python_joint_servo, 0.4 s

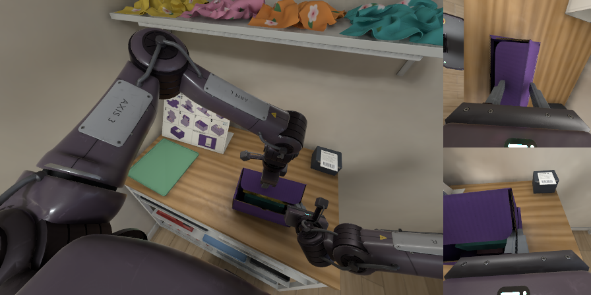R joints 97 34 -145 123 -2 -65 -49, 471 -112 145, 78 10 -61, 12 -99 -2, 2. L joints 110 11 -119 99 -63 3 95, 488 25 210, 20 2 -98, 97 14 20, 52. Torso joints 820. Base. Camera 126 33 730, 61 29 -74, 43 -90 0
right.servo_j([1.688, 0.586, -2.527, 2.152, -0.031, -1.143, -0.847])
right.gripper.move(0.002)
left.servo_j([1.912, 0.198, -2.082, 1.726, -1.097, 0.061, 1.651])
left.gripper.move(0.052)
torso.move(0.820)
base.move(0.000, 0.000, 0.000)

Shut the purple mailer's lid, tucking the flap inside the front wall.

right.servo_j([1.694, 0.593, -2.528, 2.159, -0.028, -1.134, -0.845])
right.gripper.move(0.017)
left.servo_j([1.906, 0.195, -2.089, 1.725, -1.091, 0.043, 1.657])
